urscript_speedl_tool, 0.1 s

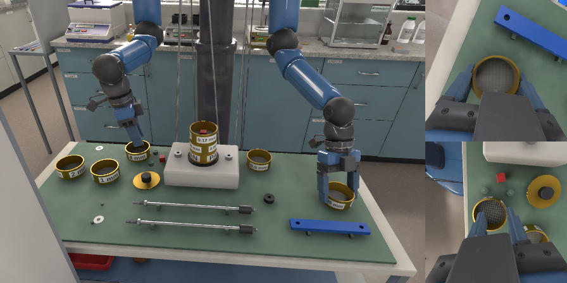R -218 457 696, 21 98 4, 20 0 -98, 38. L 347 514 522, 8 91 -41, -98 0 -20, 76. Base. Camera 547, 1 56 83, 100 -2 0

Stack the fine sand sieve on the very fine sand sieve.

speedl(in_tool([0.000, 0.000, 0.000, 0.00, 0.00, 0.00]), a=5) # right
rq_move(152) # right
speedl(in_tool([0.012, 0.057, -0.097, 0.00, 0.00, 0.00]), a=5) # left
rq_move(76) # left
set_base([0.000, 0.000, 0.00])
